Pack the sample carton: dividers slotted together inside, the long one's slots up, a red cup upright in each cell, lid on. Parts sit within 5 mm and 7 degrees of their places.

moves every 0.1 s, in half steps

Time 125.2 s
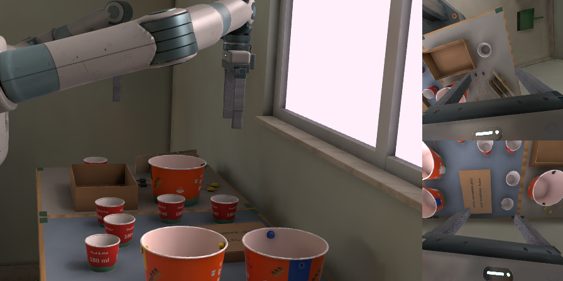C512 R515567631500600500488500599128e478513556 L427573755500600500488500599128e353543772

R497498496 L499498497
B498504502
B493515508
L496498500 B486529517
B480542524
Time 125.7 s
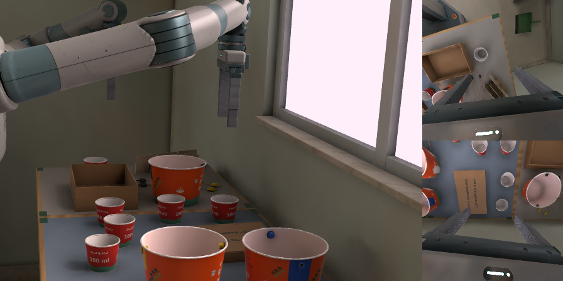C512 R510567642499600501485499599128e475513563 L419573763499600501485499599128e346543777

B475550529
R495496506 B473554531
B474552530
B478545527
B483534521
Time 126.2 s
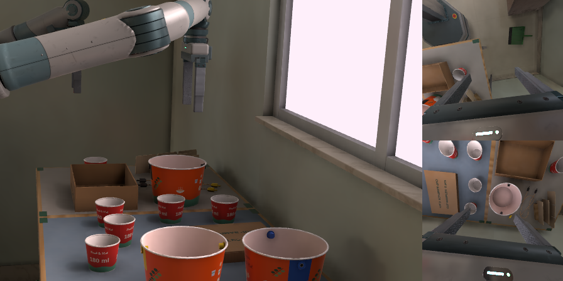C512 R487567684500600499475501597128e462513600 L385574795500600499475501597128e312543799

B490521513
hold
hold
hold
hold
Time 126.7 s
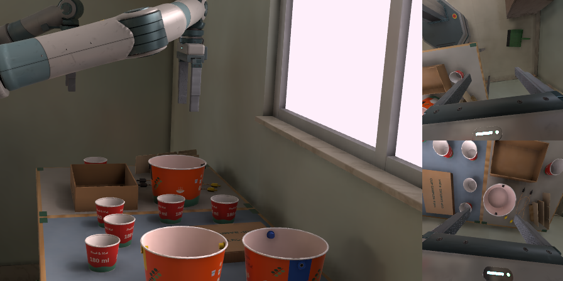C512 R486567687499600500474500596128e460513607 L381573797499600500474500596128e305542803

hold
hold
hold
hold
hold
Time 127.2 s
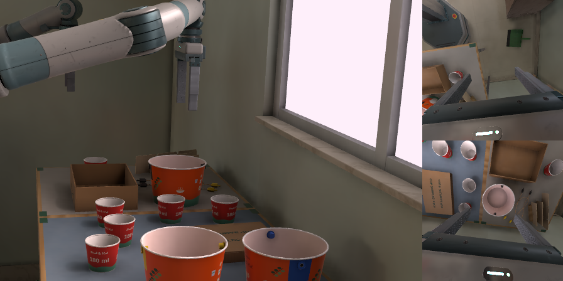C512 R485567688500600500473500596128e459513608 L381573798500600500473500596128e304543803

hold
hold
R508514484500512500489 L523508491500496500492
R523536469500524500467 L554522483500494500477
R542566445500544500500 L594538470500488500500
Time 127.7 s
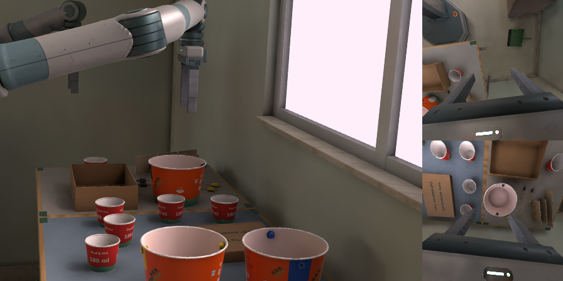C512 R487570685500600500481500598095e460514606 L386576797500600500471500596105e306540803

R557586430500558500478 L623550463500486500486
R564598421500568500500 L638558460501482498500
R565602419501570498478 L643560460501482498485e624414497
R566604417501572498500 L646562459502482496500e636428490
R563602418501572498478 L646562459501482498485e650436481
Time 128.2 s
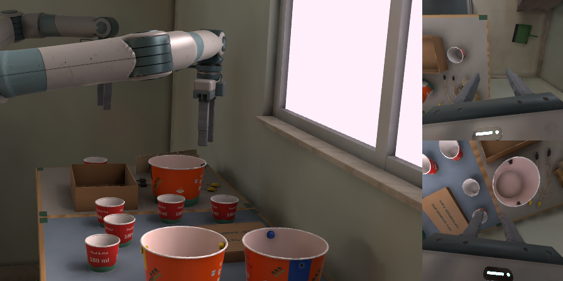C512 R501591669500600500530500595037e465525593 L414588789499600500460499591063e328522803

R566604417500572500500 L647564457499482497500e657430467
R564598421500568500489 L647562457499482497485e664434455
R554586431500558500500 L648560458500482496500e667442443
R542566445501546498500 L647560460502482496486e667464436
R524538467501528498500 L647560460502482496500e666494433
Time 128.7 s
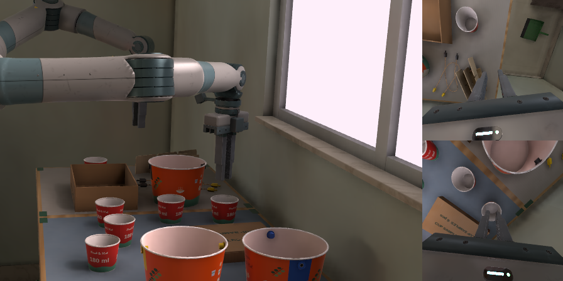C512 R513610655499600500568500573018e467535584 L445602780498600500448499585032e362509794

L643560460502482496492
L625552464500484496500
L599540470500488496500
L560522480
L528508490
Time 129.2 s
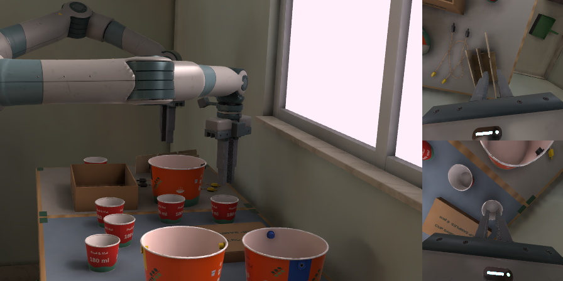C512 R513612654500600500570500571018e467537582 L467612774499600500440500580024e387513782

L507500495501498498500
hold
hold
hold
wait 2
R497496496 L496494498
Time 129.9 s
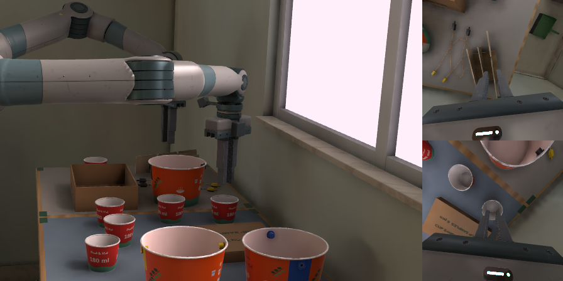C512 R513612654500600500570500571018e467537582 L468612774500600500440500580024e388513782

hold
R497496496
L497496496
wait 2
L475488505
L449478512
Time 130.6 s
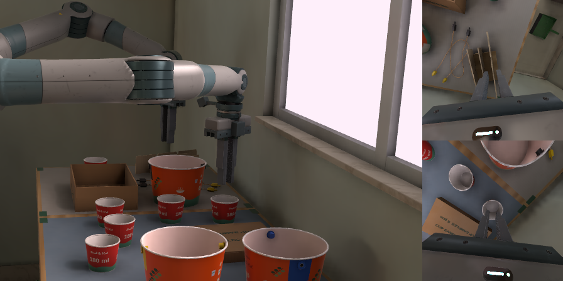C512 R513611654500600500570500571018e467537582 L467611774500600500440500580024e387513782

L411462523
L382450531
L366442536
L359442537e361490554
L359442537e357502549
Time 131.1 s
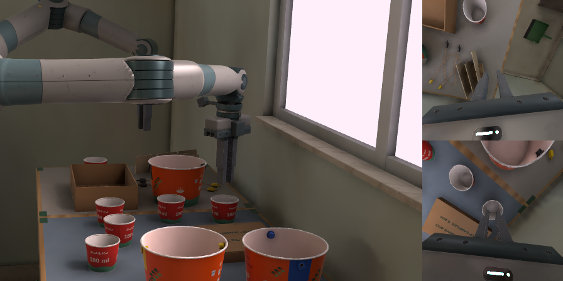C512 R513611654500600500570500571018e467537582 L444601781501600500440500580024e363507793

L359442537e357518545
L359442537
L359442537
L359440537
L358442539
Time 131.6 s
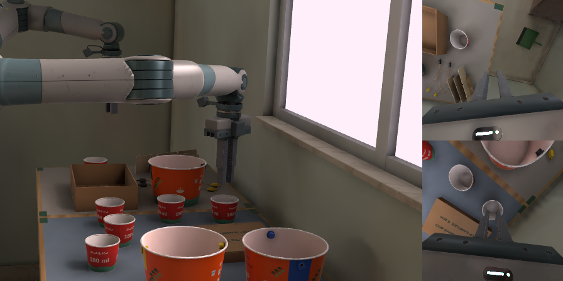C512 R513611654500600500570500571018e467537582 L415590789501600500440501580024e330514801

L356446538
L356456538
L356484538
L362520536e421688491
L379568529e431682477
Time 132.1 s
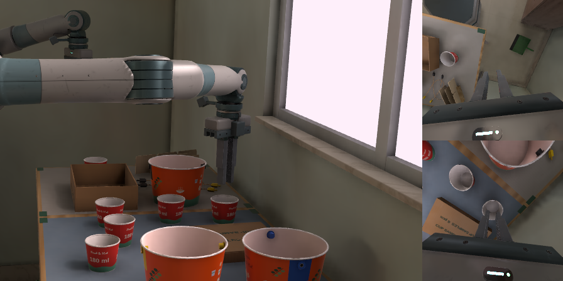C512 R513611654500600500570500571018e467537582 L386583797502600500440501580024e305545803

L403604522e436648467
L440628511e445606467
L479634501e460556477
L538610484e499468506
L587576471e550384533
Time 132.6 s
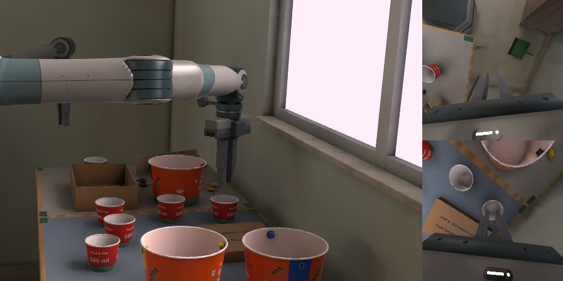C512 R513611654500600500570500571018e467537582 L376608799500600500440501580024e295567798

L618536465
L626512462
L629496464
L638490461e662326501
L646490459
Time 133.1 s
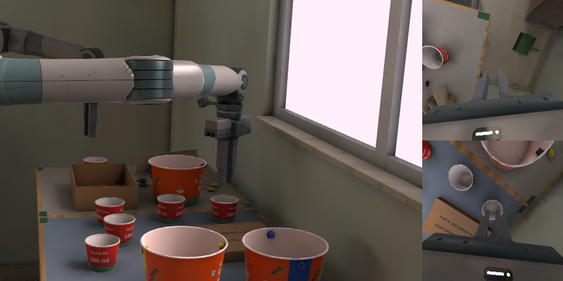C512 R513611654500600500570500571018e467537582 L401613792499600500440499580024e320528804

L647492455
L649494456
L650492454
L652492455
L653490453
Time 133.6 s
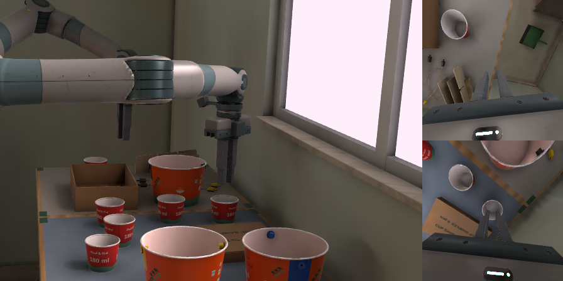C512 R513611654500600500570500571018e467537582 L432613784499600500440499580024e356511797

L653492453
L653490453
L638492457
L614492463
L579494474
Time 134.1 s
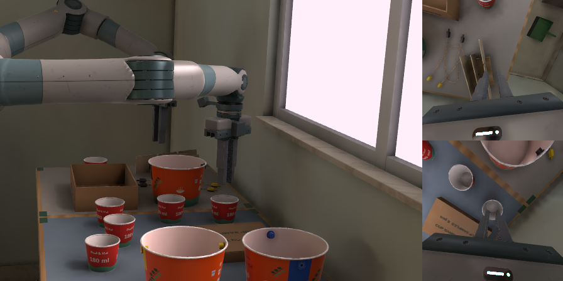C512 R513611654500600500570500571018e467537582 L460612776499600500440499580024e384511783

L544494485
hold
hold
L499496497
hold
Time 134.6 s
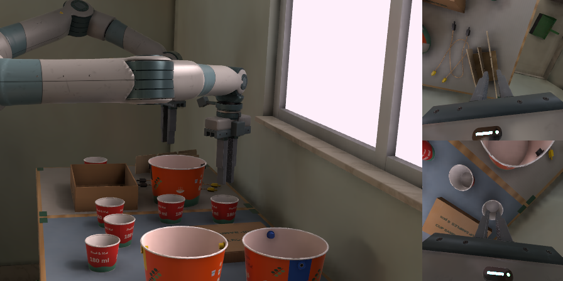C512 R513611654500600500570500571018e467537582 L468612774500600500440500580024e389512781

hold
L496496498
L495492502
L491488509
L487482516503498499500
L483476525504496500500
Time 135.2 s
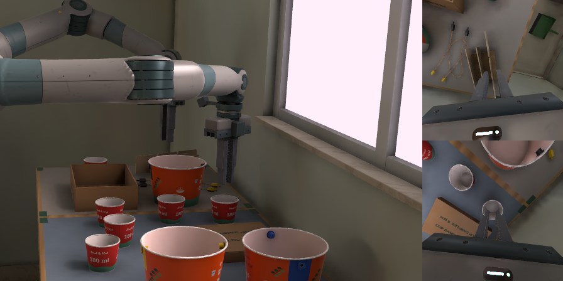C512 R513611654500600500570500571018e467537582 L467610776500600500439500580024e387511781

L479468532504496500500
L473462538506494501500
L468458544507494499500
L462454548507492499500
L454450553507492499500e460472513
